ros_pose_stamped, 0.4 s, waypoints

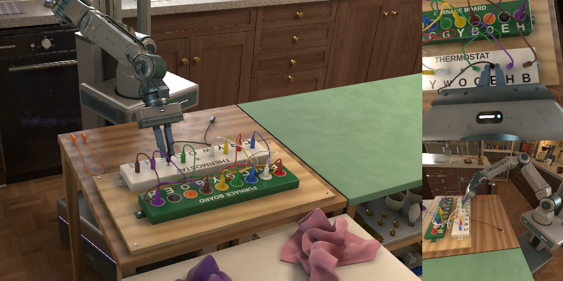R 605 -343 72, 53 -19 -82, -34 -94 0, 11. Base. Camera 1477 -1138 770, -59 65 -49, 72 69 5
pose: {position: {x: 0.6048, y: -0.3430, z: 0.0721}, orientation: {x: 0.941, y: -0.166, z: 0.292, w: 0.052}}
gripper: {position: 0.0108}
base: {forward: 0.0000, left: 0.0000, turn_left: 0.000}

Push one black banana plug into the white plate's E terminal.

pose: {position: {x: 0.6047, y: -0.3429, z: 0.0606}, orientation: {x: 0.940, y: -0.168, z: 0.293, w: 0.052}}
gripper: {position: 0.0000}
